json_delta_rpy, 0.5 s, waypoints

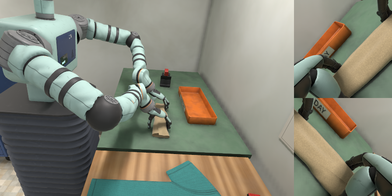R 496 -78 836, 3 1 -100, 100 -1 3, 69, tips 13 -1 104, 18 81 105, 4 81 105. L 502 75 837, 3 0 -100, -100 0 -3, 67, tips 13 0 105, 18 -78 106, 4 -81 105. Base. Camera 416 -750 1357, 2 87 -49, 100 1 6

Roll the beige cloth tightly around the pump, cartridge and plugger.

{"right": {"position": {"x": -14.7, "y": 0.2, "z": -0.1}, "rotation": {"roll": -0.2, "pitch": -0.2, "yaw": 0.0}, "grip": 0.78, "thumb": {"thumb_x": 0.0, "thumb_y": 2.9, "thumb_z": 0.0}, "index": {"index_x": 0.0, "index_y": -4.2, "index_z": 0.3}, "middle": {"middle_x": -0.5, "middle_y": -4.8, "middle_z": 0.0}}, "left": {"position": {"x": -16.9, "y": 0.0, "z": -0.4}, "rotation": {"roll": 0.1, "pitch": -0.5, "yaw": 0.0}, "grip": 0.68, "thumb": {"thumb_x": 0.1, "thumb_y": -5.4, "thumb_z": 0.0}, "index": {"index_x": 0.0, "index_y": 5.4, "index_z": 0.0}, "middle": {"middle_x": 0.1, "middle_y": 9.5, "middle_z": 0.0}}}
